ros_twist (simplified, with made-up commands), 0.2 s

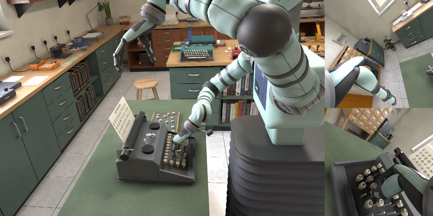R 389 22 71, 12 7 -99, 85 51 14, 10, tips 13 23 105, 13 56 106, 6 37 59. L 469 241 544, 0 0 -100, -87 -50 0, 81, tips 13 10 103, 18 -89 104, 3 -90 105. Base. Camera 306 888 746, 14 -88 -46, -99 -12 -7

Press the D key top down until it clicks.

right_twist: {linear: {x: -0.008, y: -0.006, z: 0.038}, angular: {x: -0.03, y: 0.04, z: 0.00}}
right_gripper: {position: 0.011}
right_thumb: {thumb_x: 0.000, thumb_y: 0.000, thumb_z: 0.000}
right_index: {index_x: 0.000, index_y: 0.000, index_z: 0.000}
right_middle: {middle_x: 0.000, middle_y: -0.003, middle_z: 0.009}
left_twist: {linear: {x: 0.000, y: 0.000, z: 0.000}, angular: {x: 0.00, y: 0.00, z: 0.00}}
left_gripper: {position: 0.081}
left_thumb: {thumb_x: 0.000, thumb_y: 0.000, thumb_z: 0.000}
left_index: {index_x: 0.000, index_y: 0.000, index_z: 0.000}
left_middle: {middle_x: 0.000, middle_y: 0.000, middle_z: 0.000}
cmd_vel: {linear: {x: 0.000, y: 0.000}, angular: {z: 0.00}}
